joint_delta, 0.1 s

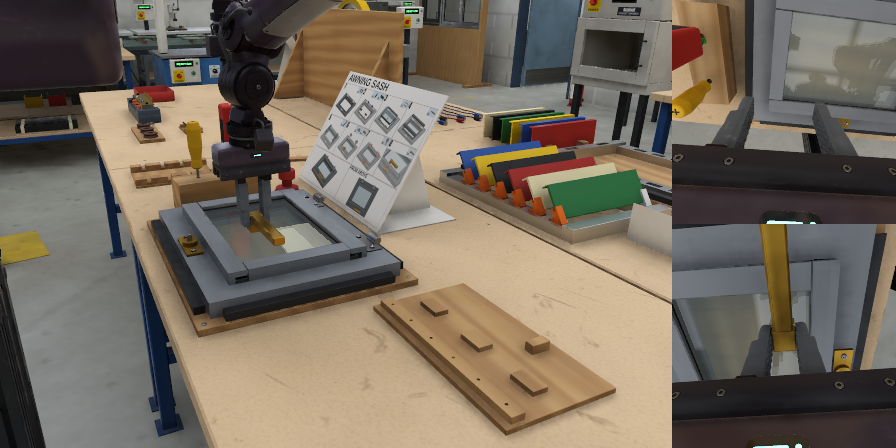R joints 85 12 -112 112 -71 -13 98, 311 -6 119, 0 -1 -100, -100 -2 0, 22. L joints 116 64 -114 131 -82 7 -23, 362 248 266, 0 0 -100, 2 -100 0, 58. Torso joints 880. Base. Camera 61 -838 452, 40 84 -37, 90 -43 0

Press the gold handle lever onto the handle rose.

R493388487483503499601488 L498500499500502498500500 T501
